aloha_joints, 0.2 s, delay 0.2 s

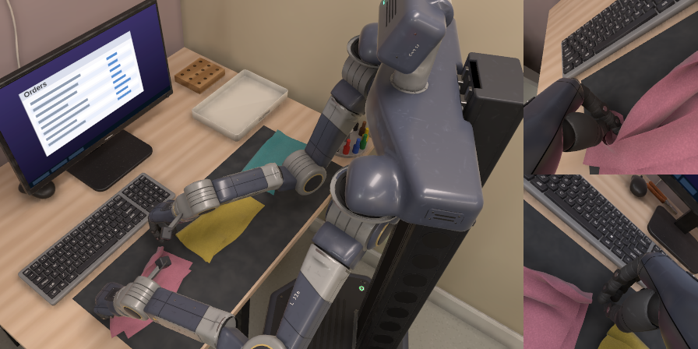R joints -44 36 1 65 -30 -82 62, 521 88 777, -2 6 -100, 95 -32 -3, 0, tips 11 47 121, 24 53 124, 6 66 125, -10 41 61, -21 39 56. L joints 59 58 -95 71 66 -40 -3, 568 280 735, -3 -5 -100, -95 31 1, 0, tips 10 -63 117, 23 -45 124, 6 -77 123, -11 -43 56, -22 -42 51. Torso joints 544. Base. Camera 187 761 1843, 9 -66 -74, -98 -18 4
[1.037, 1.017, -1.663, 1.241, 1.150, -0.693, -0.051, 0.00, 0.010, -0.063, 0.117, 0.023, -0.045, 0.124, 0.006, -0.077, 0.123, -0.011, -0.043, 0.056, -0.022, -0.042, 0.051, -0.760, 0.629, 0.017, 1.138, -0.524, -1.423, 1.075, 0.00, 0.011, 0.047, 0.121, 0.024, 0.053, 0.124, 0.006, 0.066, 0.125, -0.010, 0.041, 0.061, -0.021, 0.039, 0.056, 0.544, 0.000, 0.000, 0.000]

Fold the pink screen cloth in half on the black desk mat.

[1.035, 1.016, -1.666, 1.234, 1.152, -0.694, -0.058, 0.00, 0.018, -0.072, 0.112, 0.019, -0.034, 0.117, 0.006, -0.076, 0.124, -0.011, -0.044, 0.056, -0.021, -0.041, 0.051, -0.762, 0.636, 0.017, 1.153, -0.522, -1.442, 1.065, 0.34, 0.015, 0.021, 0.124, 0.023, 0.073, 0.125, 0.006, 0.073, 0.125, -0.010, 0.041, 0.064, -0.021, 0.039, 0.059, 0.543, 0.000, 0.000, 0.000]
